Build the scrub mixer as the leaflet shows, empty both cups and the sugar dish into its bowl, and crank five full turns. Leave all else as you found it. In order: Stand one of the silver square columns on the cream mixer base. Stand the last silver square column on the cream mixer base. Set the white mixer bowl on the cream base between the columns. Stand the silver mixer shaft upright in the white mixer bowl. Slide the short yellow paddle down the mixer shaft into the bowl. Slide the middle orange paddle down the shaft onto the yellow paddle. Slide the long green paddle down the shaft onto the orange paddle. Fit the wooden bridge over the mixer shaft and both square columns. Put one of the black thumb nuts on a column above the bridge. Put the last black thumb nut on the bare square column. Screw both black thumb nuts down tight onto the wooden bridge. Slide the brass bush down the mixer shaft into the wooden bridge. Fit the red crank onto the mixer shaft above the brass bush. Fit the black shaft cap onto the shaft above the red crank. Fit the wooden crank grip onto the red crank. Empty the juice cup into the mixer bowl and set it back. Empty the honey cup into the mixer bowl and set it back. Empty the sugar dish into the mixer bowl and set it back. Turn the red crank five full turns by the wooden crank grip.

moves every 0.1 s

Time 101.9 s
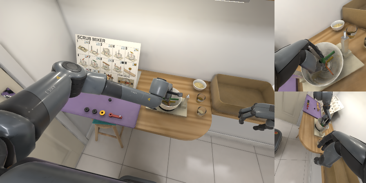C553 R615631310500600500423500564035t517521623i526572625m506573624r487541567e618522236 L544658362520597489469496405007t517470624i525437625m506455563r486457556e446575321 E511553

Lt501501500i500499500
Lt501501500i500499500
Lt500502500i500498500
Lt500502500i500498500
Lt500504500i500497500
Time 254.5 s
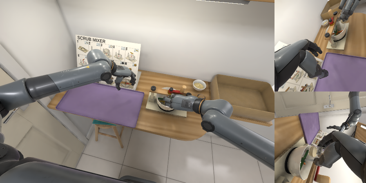C553 R541640344491569571401484503039t517518624i526573625m506574624r487542557e615588238 L484635367501600500414500448062t516493623i527414625m506414625r487460566e395576297 E511553

R477511499496496503500
R489505500
R497501500
hold
hold
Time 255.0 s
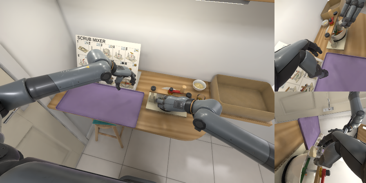C553 R535643344487572569402482500039t517518624i526573625m506574624r487542557e613590242 L484635367501600500414500448062t516493623i527414625m506414625r487460566e395576297 E511553

R502500501494500503500
R504500502489500506500
R504501502487500507500
R502503502486500508500
R501503502485499508500
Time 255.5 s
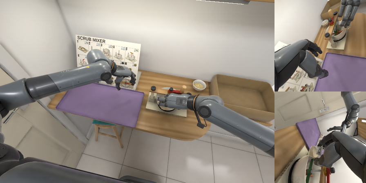C553 R536645344479581555404472505039t517518624i526573625m506574624r487542557e615584248 L484635367501600500414500448062t516493623i527414625m506414625r487460566e395576297 E511553

R501502501485499508500
R501502502486500508500
R501503502486500508500
R501502502486500508500
R502501503486500508500
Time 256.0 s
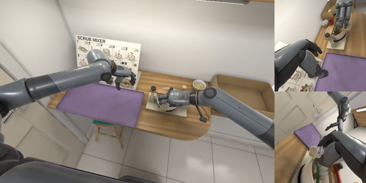C553 R536646345465588532409460513039t516518624i526573625m506574624r487542557e612587253 L484635367501600500414500448062t516493623i527414625m506414625r487460566e395576297 E511553

R502500503486500508500
R502501503487500507500
R501500503489500506500
R500500502492500505500
R501500501493500504500
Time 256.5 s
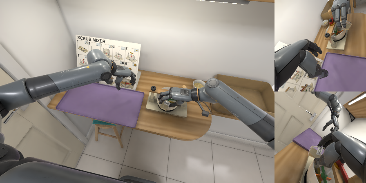C553 R536647346454588512415452523039t516518624i526573625m506574624r487542557e607590258 L484635367501600500414500448062t516493623i527414625m506414625r487460566e395576297 E511553

R501498501493500503500
R501496502494500503500
R501495502494500504500
R501496502493500504500
R502496502493500503500
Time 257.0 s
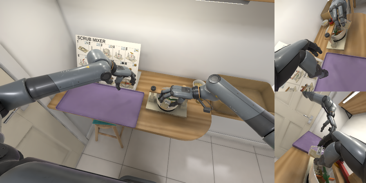C553 R537645346448585501419449529039t516518624i526573625m506574624r487542557e605590261 L484635367501600500414500448062t516493623i527414625m506414625r487460566e395576297 E511553

R501496502494500503500
R501495502494500504500
R501495502493500504500
R501496502493500504500
R501496502494500504500
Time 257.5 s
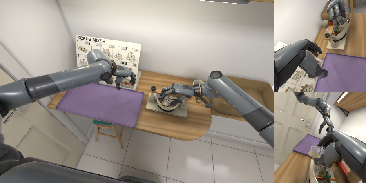C553 R537642347442581491422448535039t516518624i526573625m506574624r487542557e603590265 L484635367501600500414500448062t516493623i527414625m506414625r487460566e395576297 E511553

R501496502494500503500e497497507
R502495502494500503500e497496508
R501495501493500504500e496498507
R501495502493500504500
R501495502494500504500
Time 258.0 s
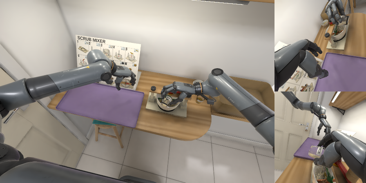C553 R537640348436574481426447541039t516518624i526573625m506574624r487542557e601589268 L484635367501600500414500448062t516493623i527414625m506414625r487460566e395576297 E511553

R501495502494500504500
R501495502493500503500
R501495502493500503500
R501495502494500504500
R501495502494499504500
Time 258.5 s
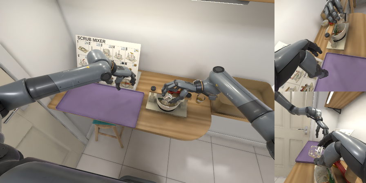C553 R538637349431567472430447548039t516518624i526573625m506574624r487542557e598589271 L484635367501600500414500448062t516493623i527414625m506414625r487460566e395576297 E511553

R502495502493500504500
R501495502493500504500
R501495502494500503500
R501495502494500503500
R501496502494500503500
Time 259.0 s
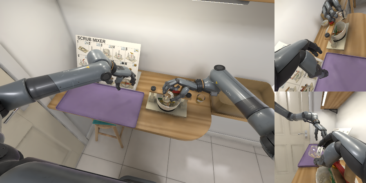C553 R538634349427559465433448553039t516518624i526573625m506574624r487542557e595589275 L484635367501600500414500448062t516493623i527414625m506414625r487460566e395576297 E511553

R501498501496500502500
hold
hold
hold
hold
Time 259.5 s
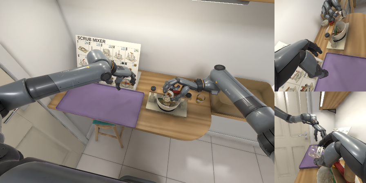C553 R539633350426555462434449556039t516518624i526573625m506574624r487542557e594589276 L484635367501600500414500448062t516493623i527414625m506414625r487460566e395576297 E511553

hold
hold
hold
hold
hold
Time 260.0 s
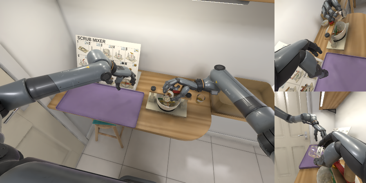C553 R539634350426555462434449555039t516518624i526573625m506574624r487542557e594589275 L484635367501600500414500448062t516493623i527414625m506414625r487460566e395576297 E511553

hold
hold
hold
hold
hold
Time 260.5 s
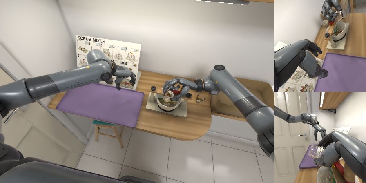C553 R539634350426555462434449556039t516518624i526573625m506574624r487542557e594589275 L484635367501600500414500448062t516493623i527414625m506414625r487460566e395576297 E511553

Rt502513498r500501499
hold
hold
hold
hold
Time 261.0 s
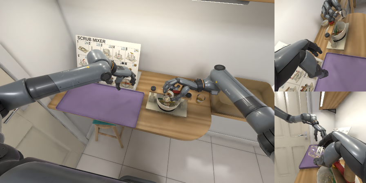C553 R539634350426555462434449555039t517518624i526573625m506574624r486543556e594589275 L484635367501600500414500448062t516493623i527414625m506414625r487460566e395576297 E511553

hold
hold
hold
hold
hold
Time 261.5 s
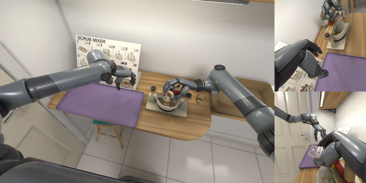C553 R539634350426555462434449555039t517518624i526573625m506574624r486543556e594589275 L484635367501600500414500448062t516493623i527414625m506414625r487460566e395576297 E511553

hold
hold
hold
hold
hold
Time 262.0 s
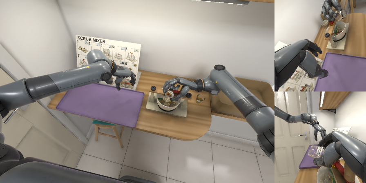C553 R539634350426555462434449555039t517518624i526573625m506574624r486543556e594589275 L484635367501600500414500448062t516493623i527414625m506414625r487460566e395576297 E511553

hold
hold
hold
hold
hold
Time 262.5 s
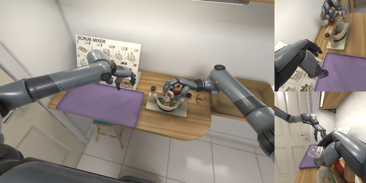C553 R539634350426555462434449555039t517518624i526573625m506574624r486543556e594589275 L484635367501600500414500448062t516493623i527414625m506414625r487460566e395576297 E511553

hold
hold
hold
hold
hold
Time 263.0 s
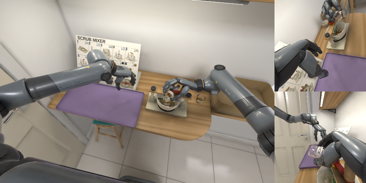C553 R539634350426555462434449555039t517518624i526573625m506574624r486543556e594589275 L484635367501600500414500448062t516493623i527414625m506414625r487460566e395576297 E511553

Rt500513498
hold
hold
hold
hold
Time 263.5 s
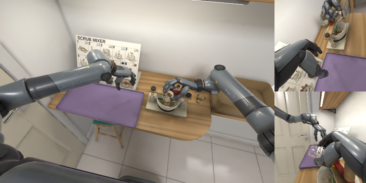C553 R539634350426555462434449555039t516518624i526573625m506574624r486543556e594589275 L484635367501600500414500448062t516493623i527414625m506414625r487460566e395576297 E511553

hold
hold
hold
hold
R498505498507500497500e508506493
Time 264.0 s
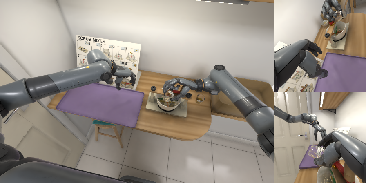C553 R539634350426555462434449555039t516518624i526573625m506574624r486543556e594589275 L484635367501600500414500448062t516493623i527414625m506414625r487460566e395576297 E511553

R496509495514499493500
R497511493516500491500
R498510494516500491500
R497512494516500491500
R496511495516500491500
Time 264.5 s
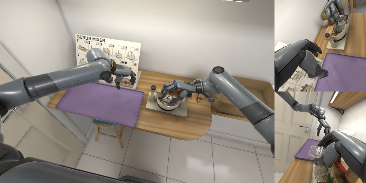C553 R537638348436575481426447540039t516518624i526573625m506574624r486543556e601590268 L484633367501600500414500448062t516493623i527414625m506414625r487460566e395575298 E511553

R497511495516500491500
R497510495516500491500
R498510495516500491500e511498486
R498510494516500491500e511497486
R498505495517500491500e511497485
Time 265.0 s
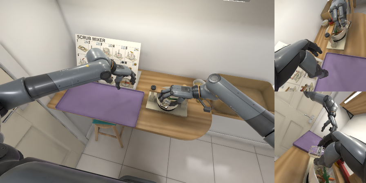C553 R536645346451587506416451525039t516518624i526573625m506574624r486543556e606589260 L484633367501600500414500448062t516493623i527414625m506414625r487460566e395575298 E511553

R497501495516500491500e511496485
R497499496516501491500e511495486
R498499496516501491500e510494487
R498498496516500491500e509493488
R499497497516500491500e509493489
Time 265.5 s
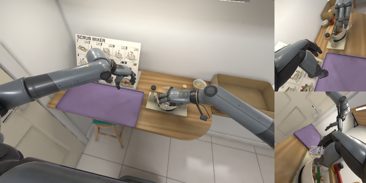C553 R535645345467588533409461512039t516518624i526573625m506574624r486543556e612587253 L484633367501600500414500448062t516493623i527414625m506414625r487460566e395575298 E511553

R499497497516500491500
R499496498516500491500
R498496498516500491500
R499495497515500492500
R506490498511501494500
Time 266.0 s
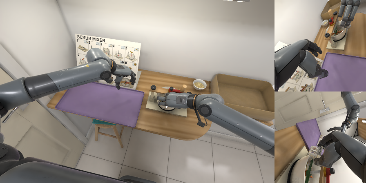C553 R535642344481579558403475503039t516518624i526573625m506574624r486543556e616584247 L484633367501600500414500448062t516493623i527414625m506414625r487460566e395575297 E511553

R515486499507502496500
R530485499506504496500
R543485500508506494500
R549485499509507493500
R549486499509507493500
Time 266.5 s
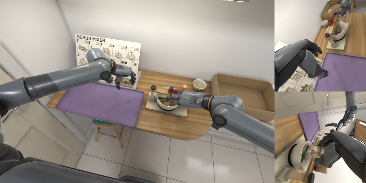C553 R553634344495571570402485508039t516518624i526573625m506574624r486543556e622575236 L484633367501600500414500448062t516493623i527414625m506414625r487460566e395575297 E511553

R549493500509507493500
R548504500509507493500
R542521500508506494500
R534535500507505495500
R529544499506505496500
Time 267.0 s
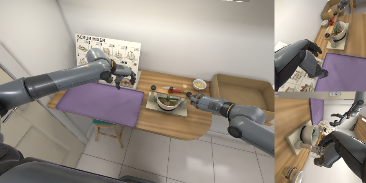C553 R576638344510560579402493517039t516518624i526573625m506574624r486543556e623572228 L484633367501600500414500448062t516493623i527414625m506414625r487460566e395575298 E511553

R526546499505504496500
R523546499504503496500
R520542500504503497500
R513532500
R506520500501501499500
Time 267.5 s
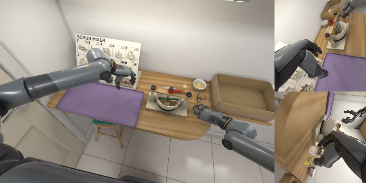C553 R589662344518552583403498523039t516518624i526573625m506574624r486543556e620581231 L484633367501600500414500448062t516493623i527414625m506414625r487460566e395575297 E511553

R501509500t502513498m500494499
hold
hold
hold
hold
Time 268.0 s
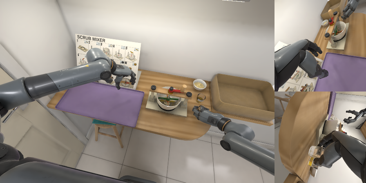C553 R590665344519552583403498524039t517518624i526573625m506574625r486543556e619582232 L484633367501600500414500448062t516493623i527414625m506414625r487460566e395575298 E511553

hold
hold
hold
hold
hold
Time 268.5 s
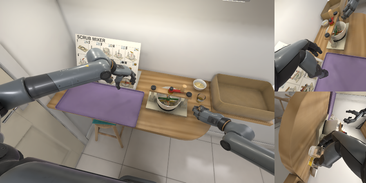C553 R590665344519552583403498524039t517518624i526573625m506574625r486543556e619582232 L484633367501600500414500448062t516493623i527414625m506414625r487460566e395575298 E511553

hold
hold
hold
hold
hold
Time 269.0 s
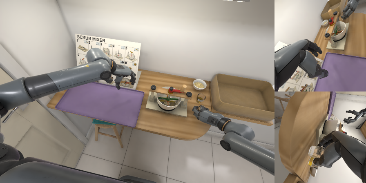C553 R590665344519552583403498524039t517518624i526573625m506574625r486543556e619582232 L484633367501600500414500448062t516493623i527414625m506414625r487460566e395575298 E511553

hold
hold
R500501500
R500502499
R500503499
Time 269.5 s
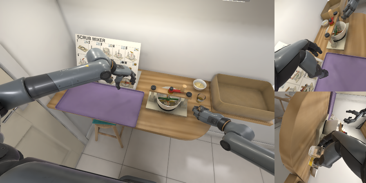C553 R590665344519552583403498524039t517518624i526573625m506574625r486543556e619582232 L484633367501600500414500448062t516493623i527414625m506414625r487460566e395575298 E511553

R500505499
R500505500
R500505500
R500504500
R500500500
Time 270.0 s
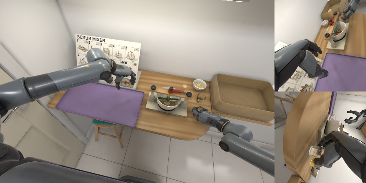C553 R590667344519551584403498524039t517518624i526573625m506574625r486543556e618584233 L484633367501600500414500448062t516493623i527414625m506414625r487460566e395575298 E511553

hold
hold
hold
hold
hold
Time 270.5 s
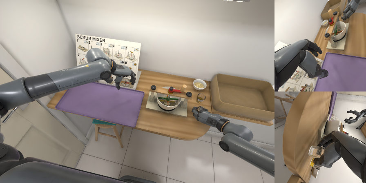C553 R590667344519552583403498524039t517518624i526573625m506574625r486543556e618583233 L484633367501600500414500448062t516493623i527414625m506414625r487460566e395575298 E511553

hold
Rt500513498
hold
hold
hold
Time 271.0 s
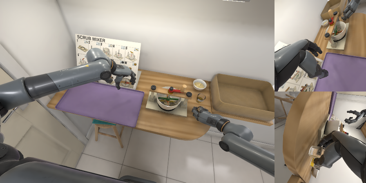C553 R590667344519552583403498524039t516518624i526573625m506575625r486543556e618583233 L484633367501600500414500448062t516493623i527414625m506414625r487460566e395575298 E511553

hold
hold
hold
hold
hold
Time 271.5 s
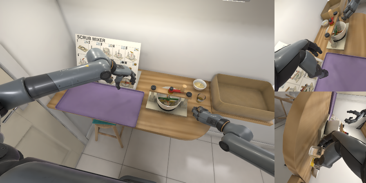C553 R590667344519552583403498524039t516518624i526573625m506575625r486543556e618583233 L484633367501600500414500448062t516493623i527414625m506414625r487460566e395575298 E511553

hold
hold
hold
hold
hold
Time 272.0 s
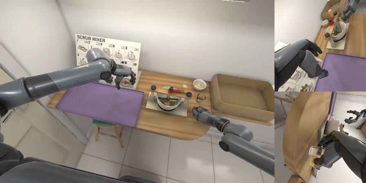C553 R590667344519552583403498524039t516518624i526573625m506575625r486543556e618583233 L484633367501600500414500448062t516493623i527414625m506414625r487460566e395575298 E511553

hold
hold
hold
hold
hold
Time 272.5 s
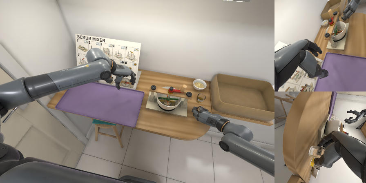C553 R590667344519552583403498524039t516518624i526573625m506575625r486543556e618583233 L484633367501600500414500448062t516493623i527414625m506414625r487460566e395575298 E511553

hold
Rt502513498
hold
hold
hold
